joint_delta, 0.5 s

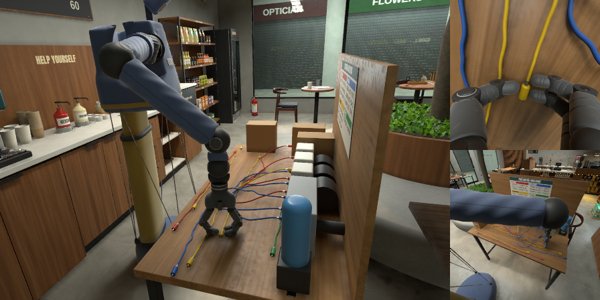R joints 64 85 -105 81 -50 0 85, 467 -888 2, -1 -7 -100, 100 4 -1, 19, tips 0 -22 158, 15 20 159, -15 20 160. Torso joints 917. Base. Camera 543 -1743 637, -5 94 -34, 100 4 -5

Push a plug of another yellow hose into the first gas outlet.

R498498498498502499500492t500505501i500497502m500495500 B500500500
